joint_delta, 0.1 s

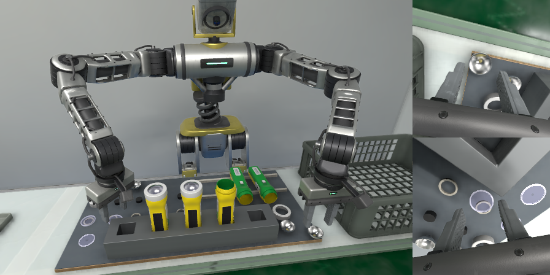R joints 96 51 -125 89 93 -71 -13, 436 -341 57, -14 -14 -98, 76 -65 -2, 48. L joints 83 26 -101 62 -89 74 -144, 556 186 68, 0 -1 -100, 0 -100 1, 47. Torso joints 461. Base. Camera 957 -138 520, -89 10 -44, 12 99 -2

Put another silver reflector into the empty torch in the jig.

L484494494490489483500500 B500500500
